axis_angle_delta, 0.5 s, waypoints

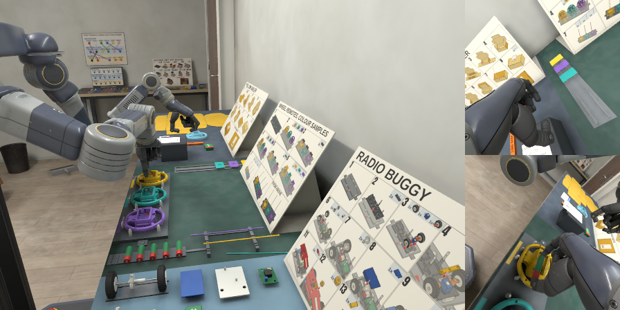R 369 111 67, 0 -1 -100, 0 100 -1, 29, tips 15 17 124, 15 77 125, 6 45 63, -10 43 56, -22 41 51. L 506 334 123, 0 0 -100, -100 1 0, 24, tips 16 -20 106, 16 -74 108, 6 -44 74, -10 -40 66, -22 -39 60. Base. Camera 492 -911 473, 15 93 -34, 99 -17 -2

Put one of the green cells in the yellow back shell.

right position: 0.4 2.1 0.0; rotation: 0.68 -0.68 -0.27 0.4; gripper: 1.4; thumb: 0.1 1.5 -0.2; index: 0.2 -1.5 -0.2; middle: 0.0 -0.1 0.0; ring: 0.0 0.0 0.0; little: 0.1 -0.1 0.1
left position: 0.0 0.0 0.0; thumb: 0.0 0.0 0.0; index: 0.0 0.0 0.0; middle: 0.0 0.0 0.0; ring: 0.0 0.0 -0.1; little: 0.0 0.0 0.0
base: 0.0 0.0 0.0
